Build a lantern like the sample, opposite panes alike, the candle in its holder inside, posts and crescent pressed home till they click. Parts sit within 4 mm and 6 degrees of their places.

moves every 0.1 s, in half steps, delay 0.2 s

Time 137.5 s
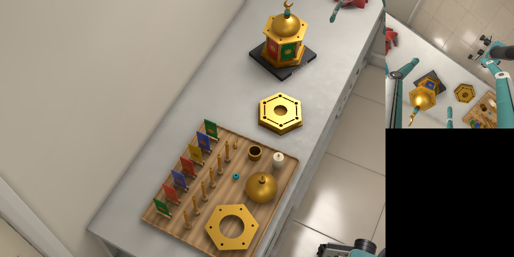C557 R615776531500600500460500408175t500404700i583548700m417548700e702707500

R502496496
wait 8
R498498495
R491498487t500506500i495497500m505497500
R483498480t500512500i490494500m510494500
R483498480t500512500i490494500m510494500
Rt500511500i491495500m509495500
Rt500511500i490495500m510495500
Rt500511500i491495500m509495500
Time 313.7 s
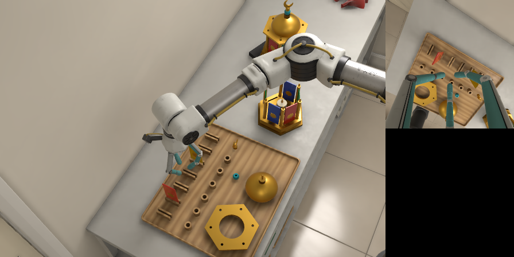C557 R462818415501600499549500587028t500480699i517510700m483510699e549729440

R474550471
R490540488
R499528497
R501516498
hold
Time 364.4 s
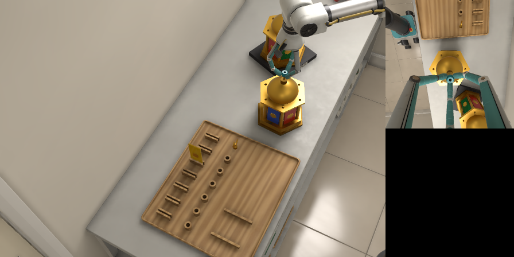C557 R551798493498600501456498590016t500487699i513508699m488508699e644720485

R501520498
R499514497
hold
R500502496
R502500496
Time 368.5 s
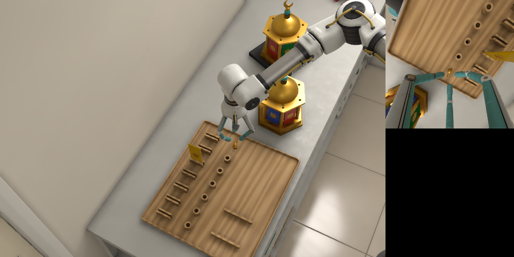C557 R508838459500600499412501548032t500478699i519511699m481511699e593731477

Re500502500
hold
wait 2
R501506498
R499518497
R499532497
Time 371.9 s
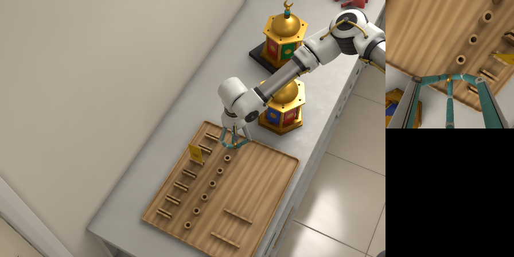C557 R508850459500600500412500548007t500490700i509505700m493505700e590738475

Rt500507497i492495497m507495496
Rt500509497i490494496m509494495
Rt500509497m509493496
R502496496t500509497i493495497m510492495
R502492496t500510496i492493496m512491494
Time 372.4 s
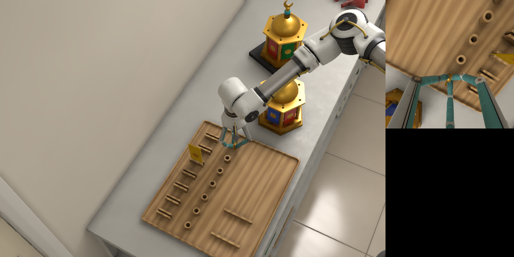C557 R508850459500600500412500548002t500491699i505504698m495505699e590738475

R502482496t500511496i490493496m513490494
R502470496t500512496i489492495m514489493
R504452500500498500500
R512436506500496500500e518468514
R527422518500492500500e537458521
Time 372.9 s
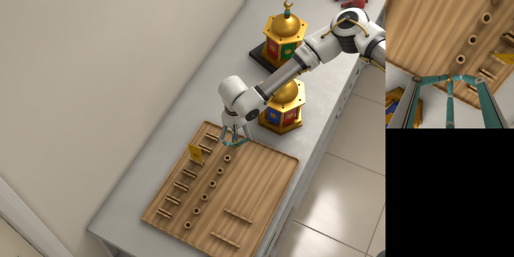C557 R508847459500600500412500547000t500492699i504504698m496504699e591737476

R541412530500488500500
R556402540500484500500i490492495m512488493
R563396548500482500500
R569394553499478497500
R571394554499478497500
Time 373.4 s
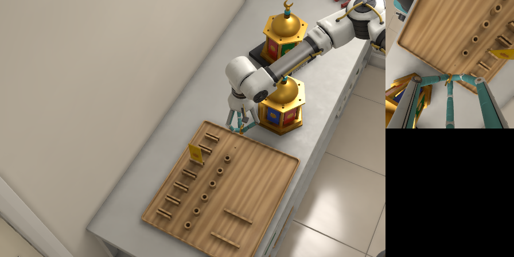C557 R516829465499600500408499539001t500491699i505503698m496504699e603727481

R573396555499476497500
R575396556500476500500
R577396557501476498500i491491496e590466508
R577398557501476498500
R578400558501478498500
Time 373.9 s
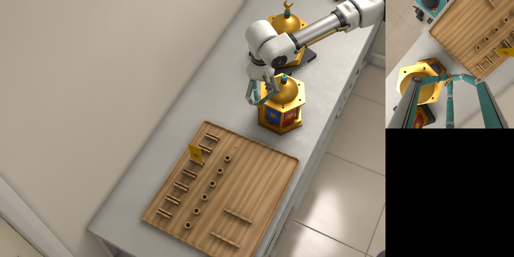C557 R530809477499600500403500525001t500491699i505503698m496504699e619721485

R578406558501480498500
R573422555500484500500m511488494
R564444546498486499500
R543478531
R524504514501496498500
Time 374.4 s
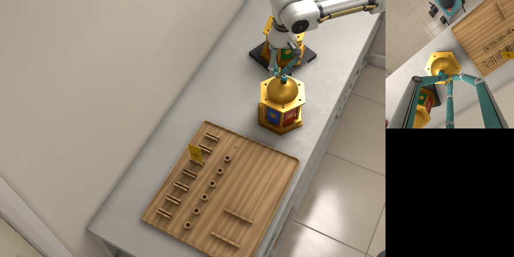C557 R546790490499600500401499510001t500491699i505503698m495503699e637717485

R509514505
R503512499
hold
hold
R500498496
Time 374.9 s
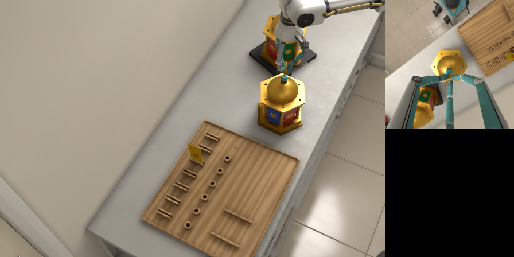C557 R550791493500600500400500507001t500491699i505503698m495503699e642718485

hold
Ri492491496m511487494
hold
hold
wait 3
R502500496501500498500
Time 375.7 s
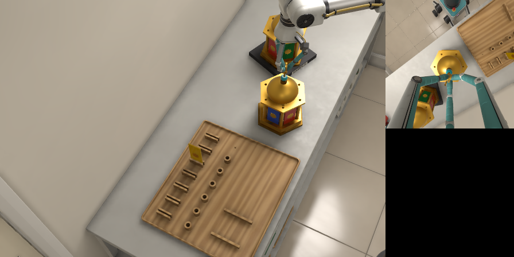C557 R550791493500600500400500507001t500491699i505503698m496503699e642718485

R500502496504500497500t499514495i493492496
R498506495507502495500
R496508494510502494500
R498508495
R500504496506502496500
R500504496
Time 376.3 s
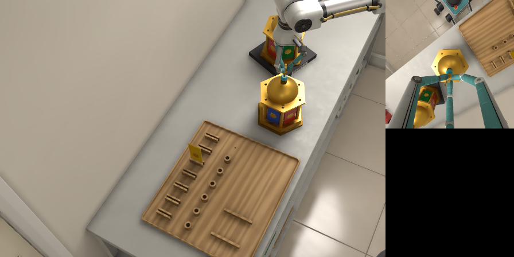C557 R550793493503600504400503508001t500491699i505503698m496503699e640718485

R500504496
R500504496
R501504498
R502504496t499514495i494492497m510487494
R502504496
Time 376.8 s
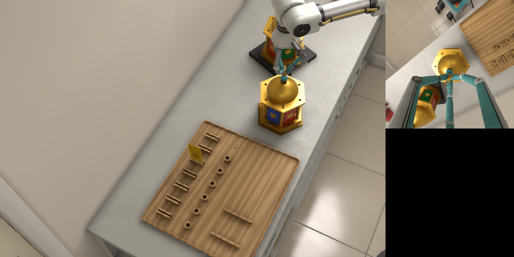C557 R550794493504600506400504509001t500491699i505503698m496503699e638718485

hold
hold
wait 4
R502500496
R502506496t499514495i495491496
R502514496
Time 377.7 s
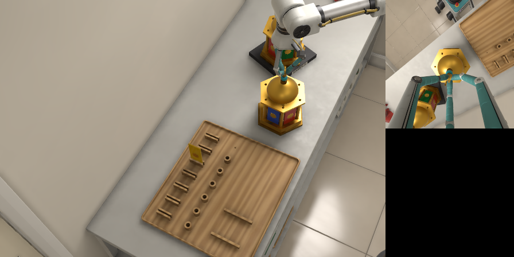C557 R550795493504600505400504509001t500491699i505503699m496503699e639719485

R501520498e500500500
R502524496
R502530496
R502532496t500514495i488494495m514492494
R501534498
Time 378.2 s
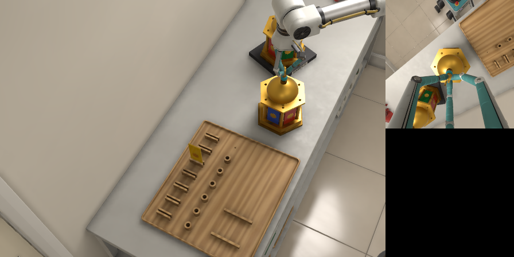C557 R550796493504600506400503509000t500490699i505502698m496502698e638718485

Rt500511497i491496497m510495496
R501532498t500508498i495498499m507497498
R501522498
R503512499
R501502498
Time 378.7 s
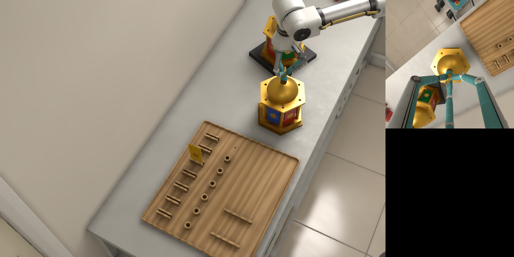C557 R550796493504600507400503509001t500490699i505502697m495503698e638718485

R501496498
R501492498
R501490498
R502490496t500509498i493495497m509494497
R501490494t500510497i491494496m510493496
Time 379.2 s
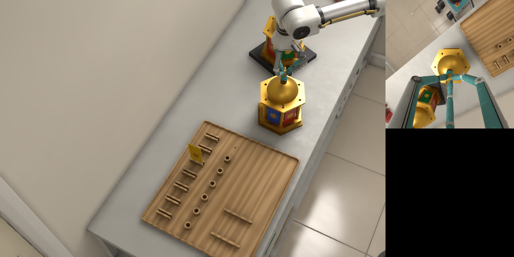C557 R550796493504600505400504509002t500490699i505503698m496504699e638718485

R501490494t500511496i490493495m511492494
Rt500512496i488492495m513491494
Rt500513495i487492494m514490493
hold
hold
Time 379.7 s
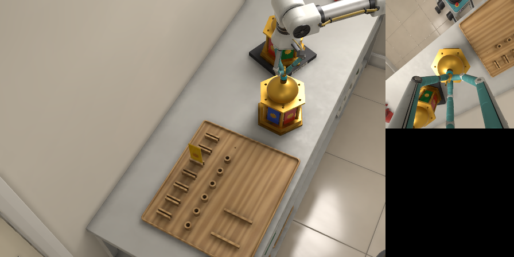C557 R550795493504600505400504509001t500492699i505504698m496504699e638718485

R502498496
R502502496
R502504496
hold
hold
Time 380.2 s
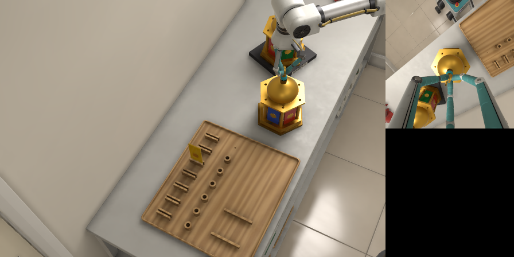C557 R550796493504600506400504509000t500492699i505504698m496504699e639718485

hold
R499500497t500506498i494496497m507495497
Rt500501500i500500501m500500501
Rt500499500i501501500m499501500
Rt500499500i501501500m499501500
Rt500499499i502501499m498501499
R502498496t500498500i502501500m498501500
Rt500492500i508504500m491505500
R502496496t500484500i512507501m486507500
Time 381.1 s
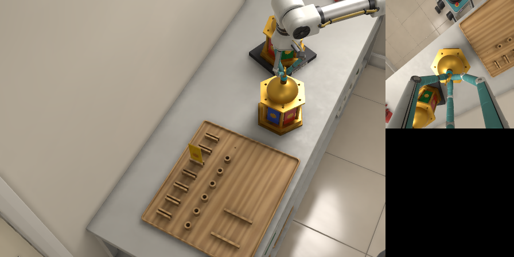C557 R550796493504600506400504509006t500489699i507505698m494505699e638718485

R502488496t500482500i516509501m483508500
R502480496t500484500i516509501m484508501
R502466496i512506500m489506500
R502454496
R501438498
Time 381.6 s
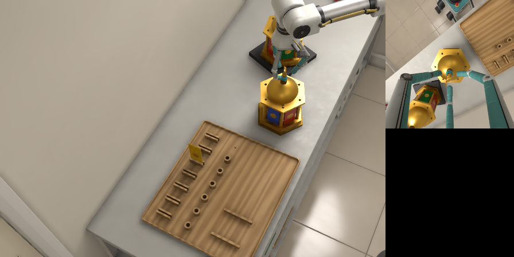C557 R550795493504600505400504509048t500467699i525515700m475515699e639718485

R500428496m499500500
R500414496
R500408496e496474498
R502414496
R502430496
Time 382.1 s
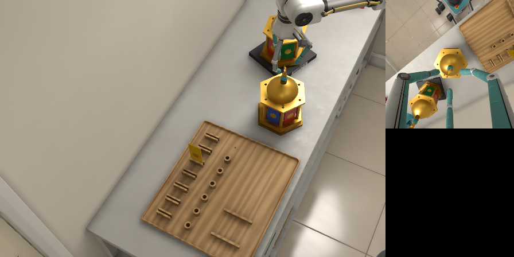C557 R550781493504600506400503509060t500463699i532518699m469518699e638715485

R502450496
R501468498
R499482497
hold
R502496496
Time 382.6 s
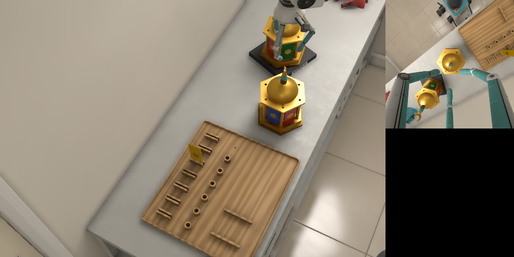C557 R550769493504600506400503509060t500463699i532518699m469518699e637712485

hold
hold
hold
hold
hold
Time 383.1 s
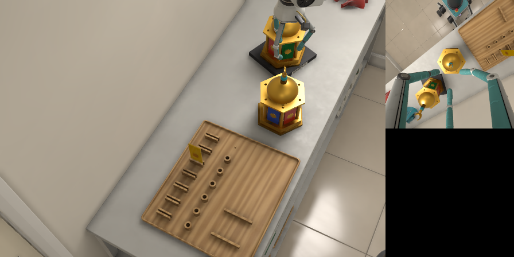C557 R550769493504600506400504509060t500463699i532518699m469518699e637711485

hold
hold
hold
hold
hold
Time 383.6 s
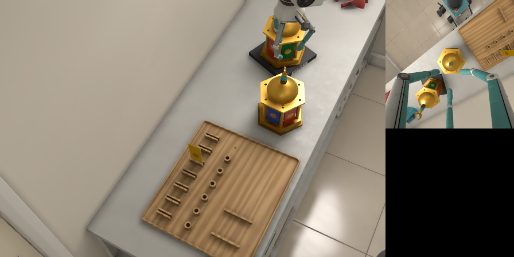C557 R550769493504600506400504509060t500463699i532518699m469518699e637711485

done
